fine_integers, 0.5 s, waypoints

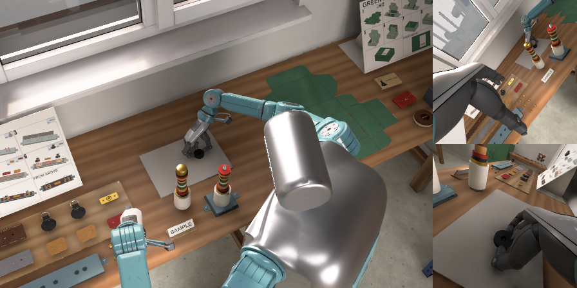R 523 -233 2, -31 17 -93, 49 87 0, 21, tips 17 22 106, 17 70 107, 6 44 72. L 382 271 355, 0 0 -100, -71 70 0, 96, tips 15 12 123, 21 -106 124, 4 -106 125. Base. Camera -52 675 1558, 29 -51 -81, -84 -54 4
52316,-23256,237,-7085,-26906,-1278,2059,1673,2151,10612,1716,7035,10673,647,4384,7155,38232,27149,35451,-12106,28960,53,9600,1514,1197,12310,2121,-10566,12424,412,-10619,12530,0,0,0

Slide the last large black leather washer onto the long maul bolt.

50102,-21652,6356,-7033,-26925,-1274,1733,1671,2334,10566,1699,6800,10698,648,4387,6693,38265,27147,35448,-12106,28959,55,9600,1514,1197,12310,2121,-10566,12424,412,-10619,12530,-16,-16,-2
